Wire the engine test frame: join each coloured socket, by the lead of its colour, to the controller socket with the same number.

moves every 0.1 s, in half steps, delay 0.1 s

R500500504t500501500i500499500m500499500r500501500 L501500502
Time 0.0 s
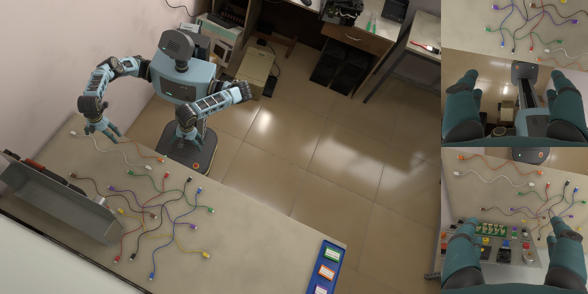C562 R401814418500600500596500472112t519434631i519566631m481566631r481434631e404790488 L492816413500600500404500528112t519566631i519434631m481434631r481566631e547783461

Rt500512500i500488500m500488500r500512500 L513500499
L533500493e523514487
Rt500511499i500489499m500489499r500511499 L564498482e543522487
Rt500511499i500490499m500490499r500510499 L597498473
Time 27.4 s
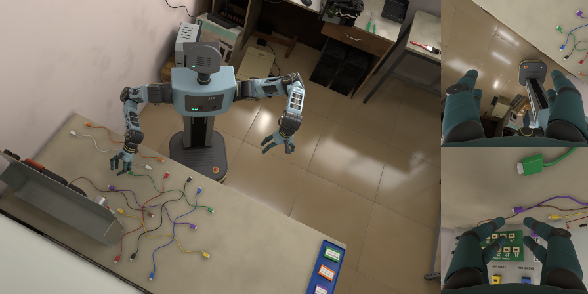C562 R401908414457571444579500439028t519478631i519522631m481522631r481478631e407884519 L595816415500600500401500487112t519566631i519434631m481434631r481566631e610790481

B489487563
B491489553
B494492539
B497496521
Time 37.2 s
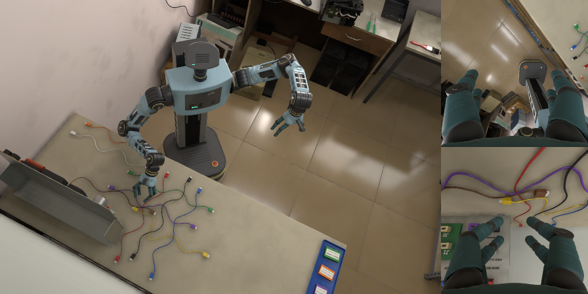C562 R436904379469571436590500456036t519475631i519527631m481526631r481475632e409891471 L607816438500600500406500467112t519566631i519434631m481434631r481566631e608790508

R499498503t500511497i500485496m500485496r500513496 B492490549
Rt500501500i500498500m500498500r500502500 B490487561
B489485568
B489486569
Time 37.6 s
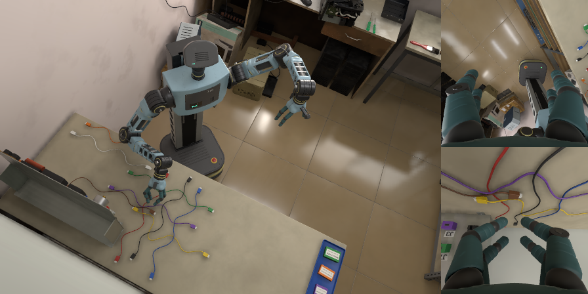C562 R453904373479571433595500470022t519481630i519519630m481518630r481481630e411891461 L613816457500600500411500454112t519566631i519434631m481434631r481566631e604790524

B489487564
B491489554
Rm500501500r500499500 B494492539
B497496521
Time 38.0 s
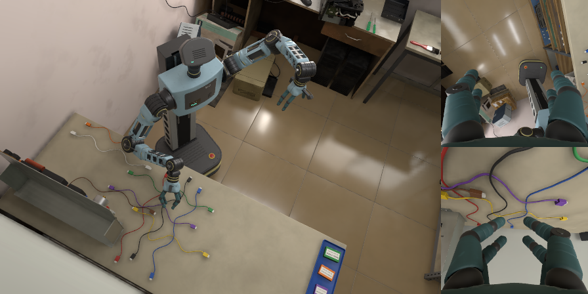C562 R473904369491571430599500487028t519478631i519522631m481522631r481478631e417892448 L616816480500600500421500439112t519566631i519434631m481434631r481566631e595790545

hold
hold
hold
hold
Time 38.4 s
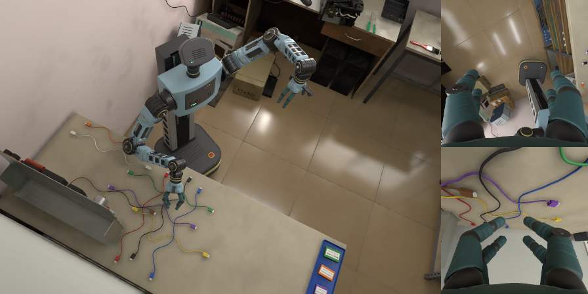C562 R476904369492571430599500489028t519478631i519522631m481522631r481478631e419892445 L616816482500600500422500437112t519566631i519434631m481434631r481566631e593790549

R496498500
R485500486500504500500
R472500467498510501500
R451500438498518501500
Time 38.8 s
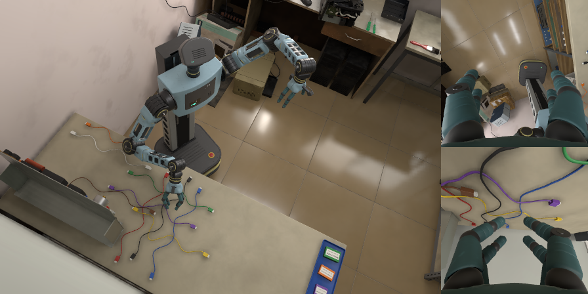C562 R474904367491571430599500488028t519478631i519522631m481522631r481478631e419891446 L616816482500600500422500437112t519566631i519434631m481434631r481566631e593790549

R432500417497524502500
R418502399496528500500
R410502390496530500500
R407500385494532501500
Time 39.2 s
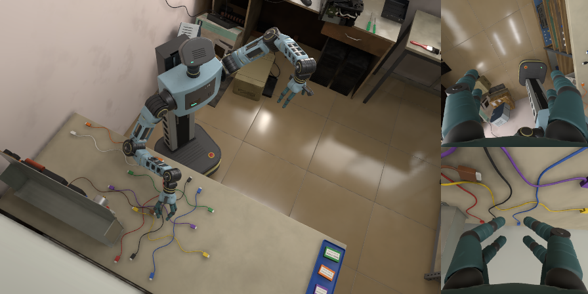C562 R463905353481570431597500475028t519478631i519522631m481522631r481478631e420890442 L616816482500600500422500437112t519566631i519434631m481434631r481566631e593790549

R405500386495532503500
R405500386495532503500
R406500387495532503500
R410500390494530501500
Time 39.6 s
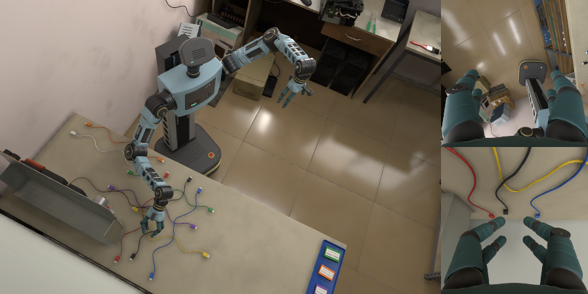C562 R448905333468568434590501457028t519478631i519522631m481522631r481478631e424886433 L616816482500600500422500437112t519566631i519434631m481434631r481566631e593790549

R415500399494528501500
R430500418496522500500
R450498441497518502500
R472498467
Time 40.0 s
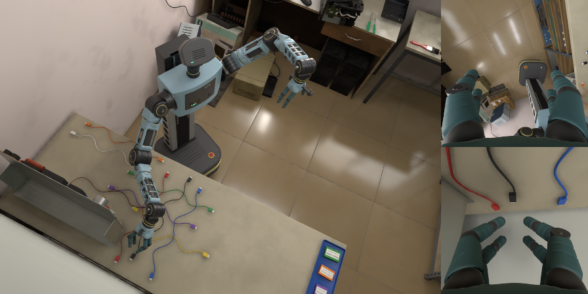C562 R434906316458566438582500443028t519478631i519522631m481522631r481478631e431879423 L616816482500600500422500437112t519566631i519434631m481434631r481566631e593790549

R488496486
hold
hold
hold
hold
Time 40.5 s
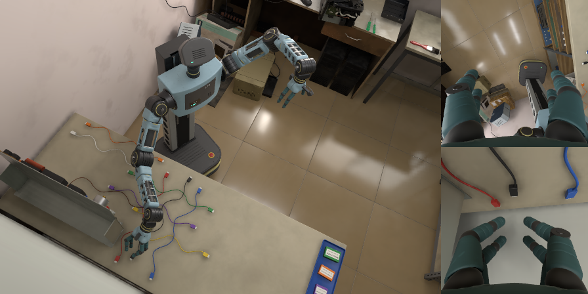C562 R432906313455566439581500441028t519478631i519522631m481522631r481478631e435877419 L616816482500600500422500437112t519566631i519434631m481434631r481566631e593790549

R497514499497498502500
R495532498493496504500
R491556496490494506500
R490570494488492507500
R491572492490494506500
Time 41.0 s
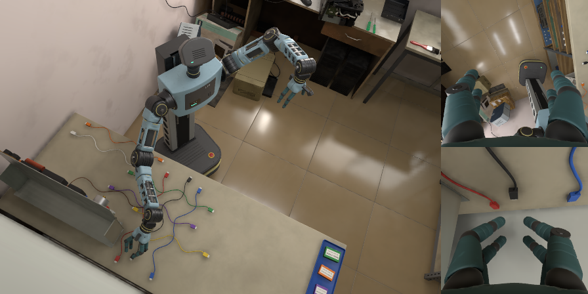C562 R431910312455563437581500442028t519478631i519522631m481522631r481478631e434878420 L616816482500600500422500437112t519566631i519434631m481434631r481566631e593790549

R490564490491494505500t500505500i500495500m500495500r500505500
R491550492
R493538492497498502500t500505500i500495500m500495500r500505500
R496522498t500505500i500495500m500495500r500505500
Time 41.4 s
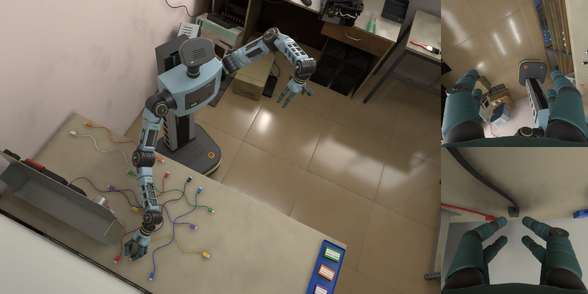C562 R429922310455558432583500445021t519481631i519519631m481519631r481481631e436880421 L616816482500600500422500437112t519566631i519434631m481434631r481566631e593790549

Rt500505500i500495500m500495500r500505500
Rt500501500i500498500m500495500r500505500
Ri500500499m500495500r500505500
R498500501i500500499m500495500r500505500
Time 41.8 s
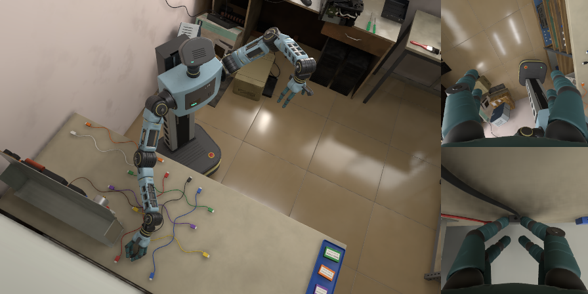C562 R429924309455557431584499445016t518485632i519516632m481514631r481486631e437879421 L616816482500600500422500437112t519566631i519434631m481434631r481566631e593790549

Rm500495500r500505500
Rm500495500r500505500
R499498503m500495500r500505500
Rt500509497i500488496m500489495r500511495
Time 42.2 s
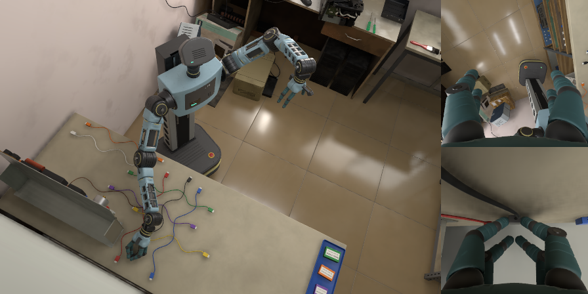C562 R429924309455557431584499445017t518484631i519517631m481508631r481492631e438879421 L616816482500600500422500437112t519566631i519434631m481434631r481566631e593790549

R499496503t500524487i500466480m500469477r500532477
R500488504t500534477i500454462m500458458r500543457
R502476508t500528483i500459470m500463468r500537467
R506460510t500521489i500465478m500470477r500531476
